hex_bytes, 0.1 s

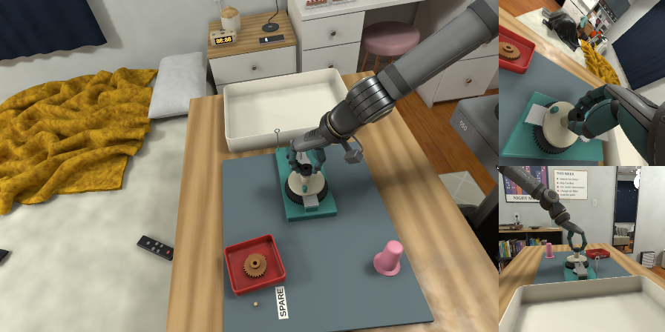R 58 524 438, 1 100 -2, -94 2 35, 22, tips 14 23 104, 20 57 105, 6 57 105. Base. Camera 634, -10 75 66, 99 14 0

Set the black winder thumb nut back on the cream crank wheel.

8048037FE80080AA73E9A800800800800800800800800800800800800
